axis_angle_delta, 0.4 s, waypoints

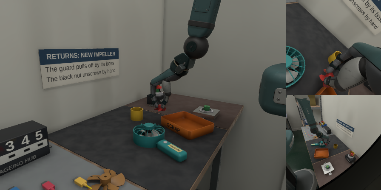R 471 62 898, -1 1 -100, 99 10 0, 8, tips 15 35 124, 22 58 125, 4 59 125. Camera 63 601 1111, 65 -71 -25, -74 -68 1

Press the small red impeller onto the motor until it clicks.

position: -2.1 -16.3 0.0; rotation: -0.02 -0.01 -1.00 22.9; gripper: 0.0; thumb: 0.0 0.8 -0.3; index: 0.0 -0.4 -0.2; middle: 0.0 -0.3 -0.1
